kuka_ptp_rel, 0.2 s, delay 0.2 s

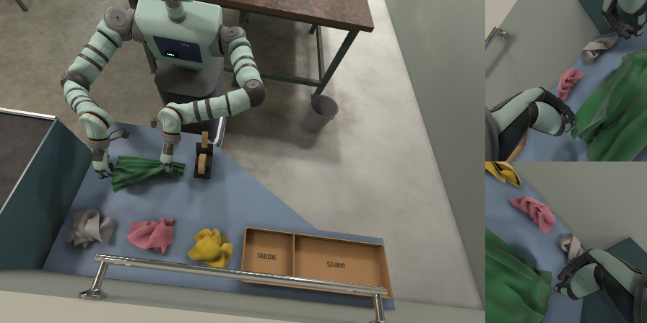R joints 78 41 -41 85 68 -98 78, 694 -139 76, 4 0 -100, 100 0 4, 5, tips 12 31 104, 18 48 106, 3 48 105. L joints 106 49 -85 99 74 -85 109, 644 68 87, 14 3 -99, -99 0 -14, 0, tips 14 -37 103, 18 -47 105, 3 -44 104. Torso joints 119. Base. Camera 961 297 875, -44 5 -90, -12 99 11

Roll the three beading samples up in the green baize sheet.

R: PTP_REL {A1 1.84, A2 -1.89, A3 -0.12, A4 -4.55, A5 0.81, A6 0.39, A7 -1.99}
R: GRIP(18.5)
R: SET_thumb({thumb_x 0.5, thumb_y -2.6, thumb_z 0.0})
R: SET_index({index_x 0.0, index_y 2.3, index_z -0.1})
R: SET_middle({middle_x 0.0, middle_y 2.3, middle_z -0.1})
L: PTP_REL {A1 -0.03, A2 0.04, A3 -0.67, A4 3.33, A5 -0.67, A6 -2.94, A7 4.20}
L: SET_index({index_x 0.3, index_y 1.0, index_z -0.7})
